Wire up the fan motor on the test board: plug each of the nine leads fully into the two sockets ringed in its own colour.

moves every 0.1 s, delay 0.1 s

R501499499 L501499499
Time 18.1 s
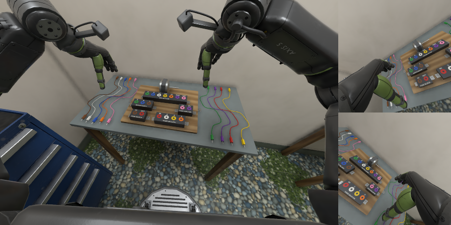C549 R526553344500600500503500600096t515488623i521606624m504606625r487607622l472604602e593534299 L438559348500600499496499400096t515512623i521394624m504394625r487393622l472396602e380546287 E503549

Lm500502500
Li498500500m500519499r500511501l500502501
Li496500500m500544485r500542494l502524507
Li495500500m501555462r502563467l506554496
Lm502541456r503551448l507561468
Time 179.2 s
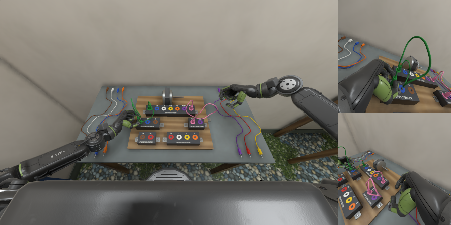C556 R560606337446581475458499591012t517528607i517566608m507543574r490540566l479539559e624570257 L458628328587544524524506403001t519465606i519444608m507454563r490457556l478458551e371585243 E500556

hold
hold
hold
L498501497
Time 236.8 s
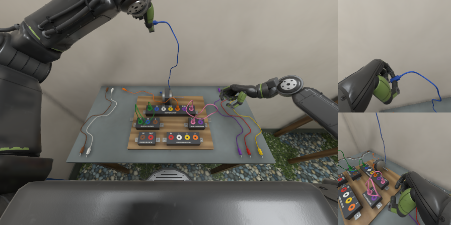C556 R561606337446581475458499591012t517528607i517566608m507543574r490540566l479539559e625569256 L479541372508589544519542411000t517464605i519443607m506455563r490457556l478458551e410535309 E500556

L497497500
L495494501
L493490503501499499500
L490486504
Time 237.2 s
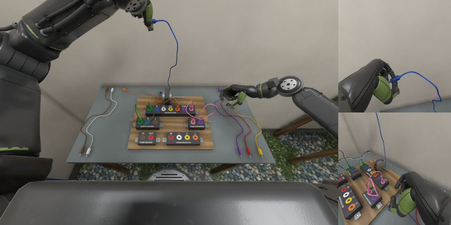C556 R561606337446581475458499591012t517528607i517566608m507543574r490540566l479539559e625569256 L478539373508589544519542411000t517464605i519443607m506455563r490457556l478458551e410535309 E500556

L487481506500499498500
L485478508500498497500
L484476509501498497500e496489496
L482473510501498498500
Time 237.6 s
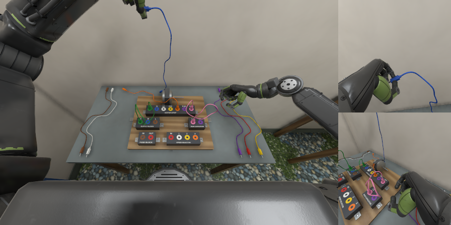C556 R561606337446581475458499591012t517528607i517566608m507543574r490540566l479539559e625569256 L473531377510589545523542412000t517464605i519443607m506455563r490457556l478458551e409532308 E500556

L481472509501497498500
L482472507501497497500
L483472506501497496500
L483472504501497496500
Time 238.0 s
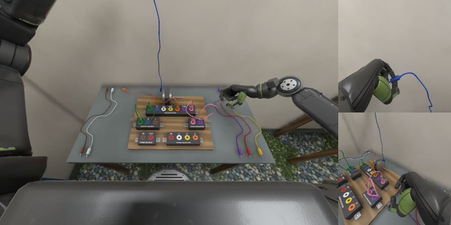C556 R561606337446581475458499591012t517528607i517566608m507543574r490540566l479539559e625569256 L465520381512588546528541413000t517464605i519443607m506455563r490457556l478458551e408527306 E500556

L483472502500497497500
L484472500499497497500
L486476499499497497500
L488477499500497497500
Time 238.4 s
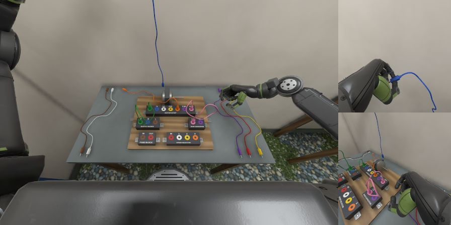C556 R561606337446581475458499591012t517528607i517566608m507543574r490540566l479539559e625569256 L459508382514588546534539414000t518464605i519443607m506455563r490457556l478458551e409522305 E500556

L490481499500497497500
L491485498e501490496
L493490498500498498500
L495493498
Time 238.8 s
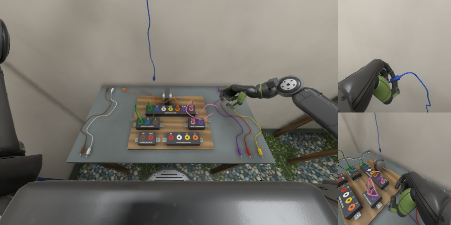C556 R561606337446581475458499591012t517528607i517566608m507543574r490540566l479539559e625569256 L455501382515587546538538416000t518464605i519443607m506455563r490457556l478458551e410517304 E500556

L497496499
hold
hold
hold
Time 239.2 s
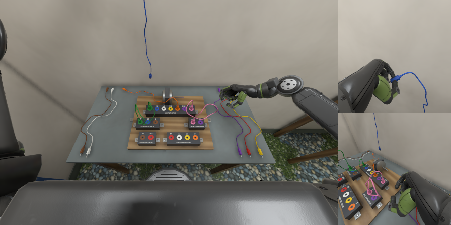C556 R561606337446581475458499591012t517528607i517566608m507543574r490540566l479539559e625569256 L455500382516587546539537416000t518464605i519443607m506455563r490457556l478458551e410516303 E500556

hold
hold
hold
hold
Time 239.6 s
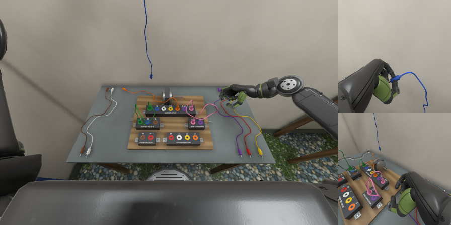C556 R561606337446581475458499591012t517528607i517566608m507543574r490540566l479539559e625569256 L455500382516587546539537416000t518464605i519443607m506455563r490457556l478458551e410516303 E500556

hold
hold
hold
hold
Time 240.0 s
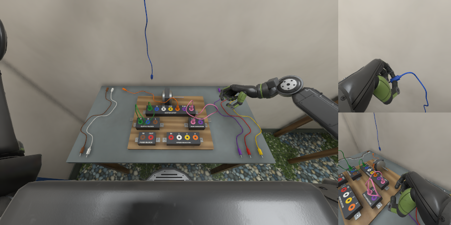C556 R561606337446581475458499591012t517528607i517566608m507543574r490540566l479539559e625569256 L455500382516587546539537416000t518464605i519443607m506455563r490457556l478458551e410516303 E500556

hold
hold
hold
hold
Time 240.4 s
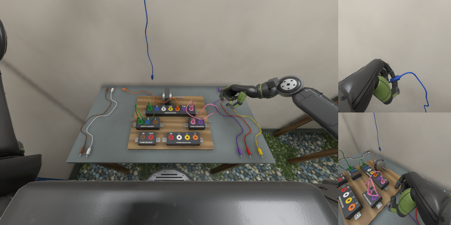C556 R561606337446581475458499591012t517528607i517566608m507543574r490540566l479539559e625569256 L455500382516587546539537416000t518464605i519443607m506455563r490457556l478458551e410516303 E500556

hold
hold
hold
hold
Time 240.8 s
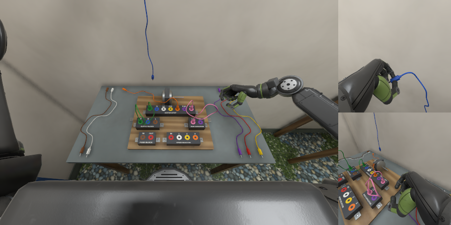C556 R561606337446581475458499591012t517528607i517566608m507543574r490540566l479539559e625569256 L455500382516587546539537416000t518464605i519443607m506455563r490457556l478458551e410516303 E500556

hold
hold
Lt506477484
hold
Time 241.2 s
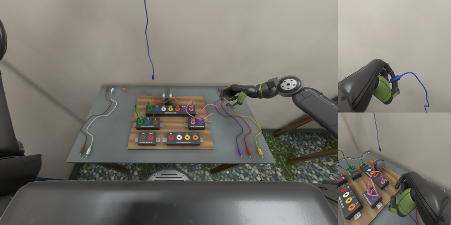C556 R561606337446581475458499591012t517528607i517566608m507543574r490540566l479539559e625569256 L455500382516587546539537416000t518464605i519443607m506455563r490457556l478458551e410516303 E500556

hold
hold
hold
hold
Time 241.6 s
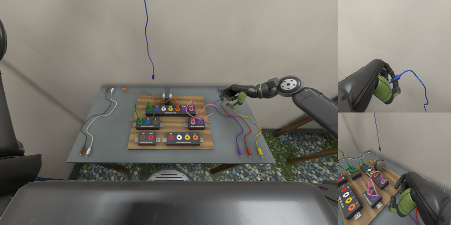C556 R561606337446581475458499591012t517528607i517566608m507543574r490540566l479539559e625569256 L455500382516587546539537416000t520464605i519444607m506455563r490457556l478458551e410516303 E500556

hold
hold
hold
hold
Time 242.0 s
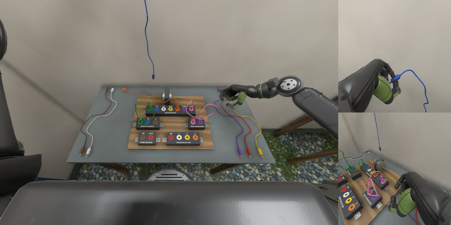C556 R561606337446581475458499591012t517528607i517566608m507543574r490540566l479539559e625569256 L455500382516587546539537416000t521464605i519444607m506455563r490457556l478458551e410516303 E500556

hold
hold
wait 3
L496499498
L493499497
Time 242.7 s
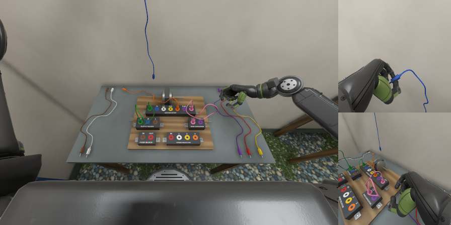C556 R561606337446581475458499591012t517528607i517566608m507543574r490540566l479539559e625569256 L455500382516587546539537416000t521464605i519444607m506455563r490457556l478458551e410516303 E500556

L489499496500501500500
L486500495
L482500494499502499500
L478501493
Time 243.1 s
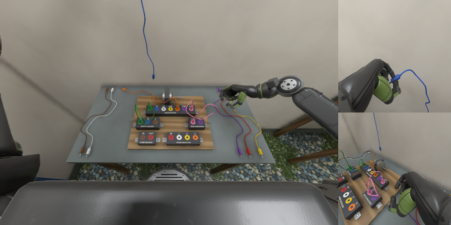C556 R561606337446581475458499591012t517528607i517566608m507543574r490540566l479539559e625569256 L450500381516587546538537415000t521464605i519444607m506455563r490457556l478458551e407518302 E500556

L473501492500502500500
L470502491499502500500
L467501490499502499500t501477485
L467501490499503499500
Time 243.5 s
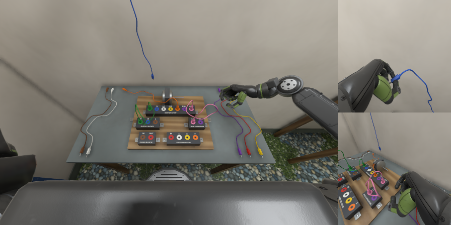C556 R561606337446581475458499591012t517528607i517566608m507543574r490540566l479539559e625569256 L438501378518588544536536414000t521464605i519444607m506455563r490457556l478458551e399521299 E500556

L468503491499503500500e479507486
L469505491499502500500
L470505491499502500500
L472507492499503500500
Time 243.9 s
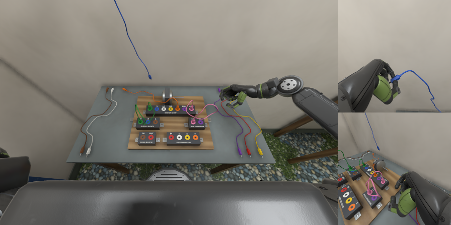C556 R561606337446581475458499591012t517528607i517566608m507543574r490540566l479539559e625569256 L425503374520588542533534412000t519464605i519443607m506455563r490457556l478458551e390524293 E500556

L473509492499503499500
L473511492499503499500
L474512492499502500500
L476513493499502500500
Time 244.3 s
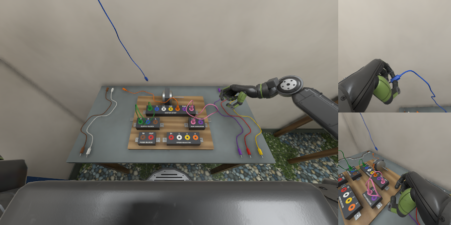C556 R561606337446581475458499591012t517528607i517566608m507543574r490540566l479539559e625569256 L413508371523589540529533410000t519464605i519443607m506455563r490457556l478458551e383529287 E500556

L479514493499503499500
L481514494
L483515495499502500500
L486515496
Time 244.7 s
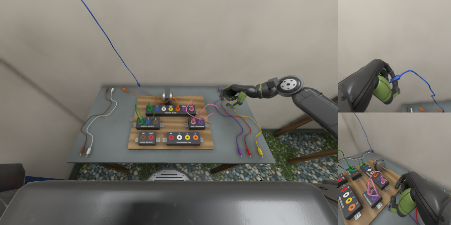C556 R561606337446581475458499591012t517528607i517566608m507543574r490540566l479539559e625569256 L404514368525589538526531409000t519464605i519443607m506455563r490457556l478458551e377535282 E500556

L489515497
L492516497500501500500
L497517497
L501517498499500500500e494506490
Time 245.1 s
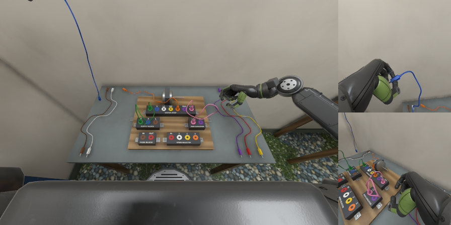C556 R561606337446581475458499591012t517528607i517566608m507543574r490540566l479539559e625569256 L400522367525589537525531408000t519464605i519443607m506455563r490457556l478458551e374539277 E500556

L504518497
L507517496499499500500
L510519496498498500500
L514520496498498500500
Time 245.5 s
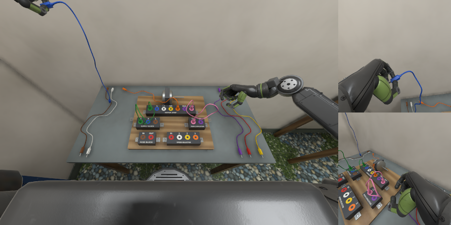C556 R561605337446581475458499591012t517528607i517566608m507543574r490540566l479539559e625569257 L402530367525590536526529408000t519464605i519443607m506455563r490457556l478458551e371542273 E500556

L517520495498498500500
L519521494497498501500
L520522492497497501500
L521523491497496501500
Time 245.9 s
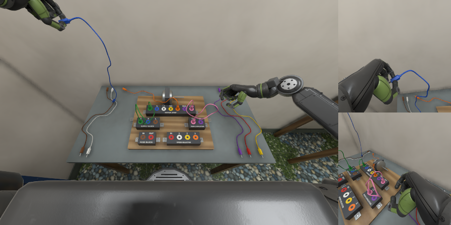C556 R561606337446581475458499591012t517528607i517566608m507543574r490540566l479539559e625569257 L410540365523592533529526408000t519464605i519443607m506455563r490457556l478458551e371544273 E500556

L521523490496495501500
L521524488495494501500
L520525487496493501500
L521526486496492501500
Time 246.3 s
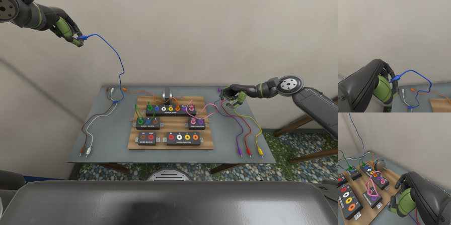C556 R561606337446581475458499591012t517528607i517566608m507543574r490540566l479539559e625569256 L419551360518594529536521409000t518464605i519443607m506455563r490457556l478458551e371547274 E500556

L520526484495491502500
L518527483494490502500
L516526482494490502500
L514527481494489503500e509502514
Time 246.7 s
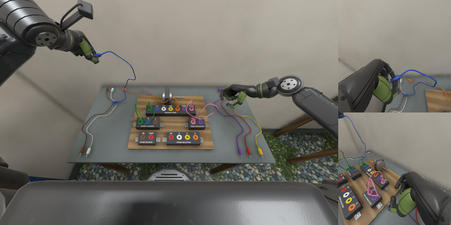C556 R561606337446581475458499591012t517528607i517566608m507543574r490540566l479539559e625569257 L427563353512596525549516414000t518464605i519443607m506455563r490457556l478458551e374549279 E500556

L511527480494488504500
L509527479494488504500
L507527478493487503500e511500514
L505526477493487503500e511494513
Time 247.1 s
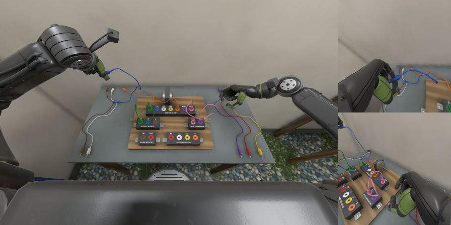C556 R561606337446581475458499591012t517528607i517566608m507543574r490540566l479539559e625569256 L431576344503598517563512423000t518464605i519443607m506455563r490457556l478458551e378552285 E500556

L503523480493488503500e508489511
Re499502501 L502520482494490503500e508485509
L501514485495492502500e506482506
L500512488496493501500e505486505
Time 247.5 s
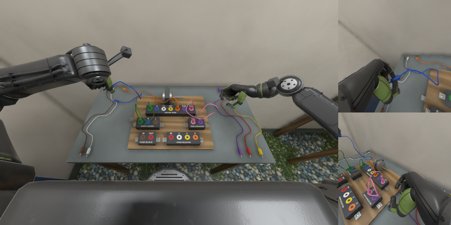C556 R561606337446581475458499591012t517528607i517566608m507543574r490540566l479539559e625570256 L433586336496600508575509434000t518464605i519443607m506455563r490457556l478458551e382547289 E500556

L500509492497495501500e506491505
L500504495498497501500e504495504
L500502497e502499502
hold
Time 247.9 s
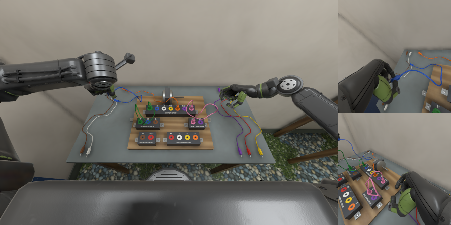C556 R561606337446581475458500591012t517528607i517566608m507543574r490540566l479539559e625570256 L433589332494600504579507439000t518464605i519443607m506455563r490457556l478458551e383543291 E500556

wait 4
L500499499
hold
hold
hold
L498502496499499500500
L496505492499497500500e500497499
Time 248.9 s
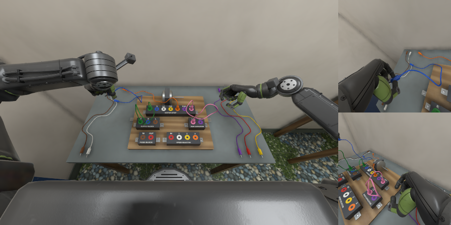C556 R561606337446581475458499591012t517528607i517566608m507543574r490540566l479539559e625570256 L433589333494600504579507439000t518464605i519443607m506455563r490457556l478458551e384542292 E500556

L493509487497494500500e500491498
L491512482496491501500e498491498
L488517477494489501500e500494498
L487520474493487501500e499497498
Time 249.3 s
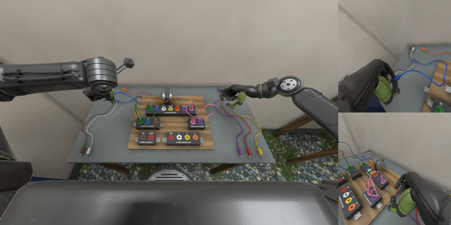C556 R561606337446581475458499591012t517528607i517566608m507543574r490540566l479539559e625570256 L431593327493600499584505445000t518464605i519443607m506455563r490457556l478458551e383540291 E500556

L486522472493486501500e497498497
L486523472494487500500e498496496
L487525473495488499500e496495495
L489526474497489499500e498496497
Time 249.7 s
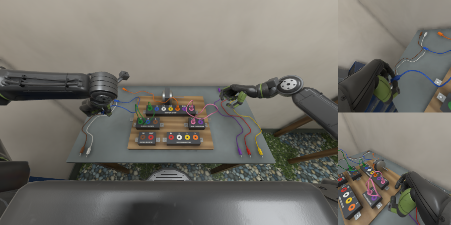C556 R561606337446581475458499591012t517528607i517566608m507543574r490540566l479539559e625570256 L425603315494599488593502463000t518464605i519443607m506455563r490457556l478458551e382538289 E500556

L491528476500490499500e499506498
L493529478502491499500e496516497
L494529479502492499500e495518497
L494529479503492499500
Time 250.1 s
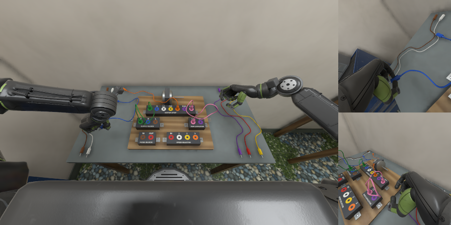C556 R561606337446581475458499591012t517528607i517566608m507543574r490540566l479539559e625570257 L422616305497599487597500478000t518464605i519443607m506455563r490457556l478458551e380541288 E500556

L494530480503492499500
L495530482503493499500
L496528486502495500500
L497526489502496500500e500523497
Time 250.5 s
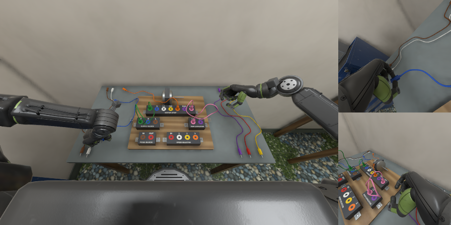C556 R561606337446581475458499591012t517528607i517566608m507543574r490540566l479539559e625570257 L420629297499600491599500489000t518464605i519443607m506455563r490457556l478458551e379549286 E500556

L499521494e498522495
L499516496501499500500e499517496
L499510498
L500506499
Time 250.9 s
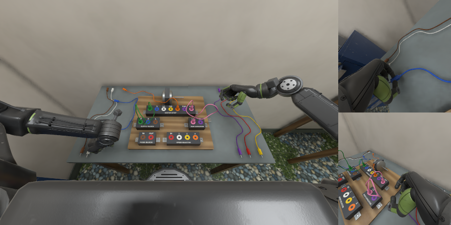C556 R561606337446581475458499591012t517528607i517566608m507543574r490540566l479539559e625570257 L419639294499600493600500493000t518464605i519443607m506455563r490457556l478458551e379558285 E500556

hold
hold
L499499500
hold
L499500499
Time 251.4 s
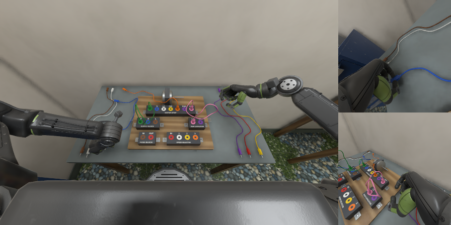C556 R561606337446581475458499591012t517528607i517566608m507543574r490540566l479539559e625570257 L419641294499600493600500493000t518464605i519443607m506455563r490457556l478458551e379559285 E500556

L500502499
L500504499
L500505499
L499505499
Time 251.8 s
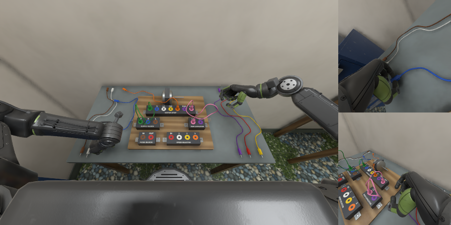C556 R561606337446581475458499591012t517528607i517566608m507543574r490540566l479539559e625570257 L419642294499600493600500493000t518464605i519443607m506455563r490457556l478458551e380560286 E500556

L499505499
L500505499
L500505499
L499499499
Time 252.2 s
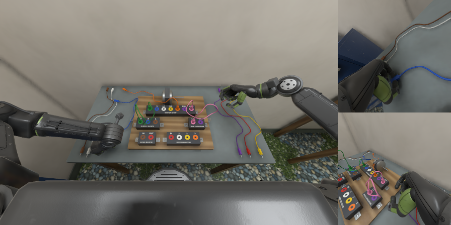C556 R561606337446581475458499591012t517528607i517566608m507543574r490540566l479539559e625570257 L419645294499600493600500493000t518464605i519443607m506455563r490457556l478458551e380561286 E500556

hold
L500499500
hold
hold
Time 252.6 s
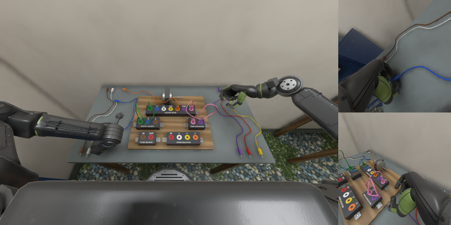C556 R561606337446581475458499591012t517528607i517566608m507543574r490540566l479539559e625570257 L419644294499600493600500493000t518464605i519444607m506455563r490457556l478458551e380561286 E500556

hold
Lt503481488i504519488
Lt501492496i502508496
Lt500501500i500499500
Lt500503500i499497500
Lt500504500i499496500
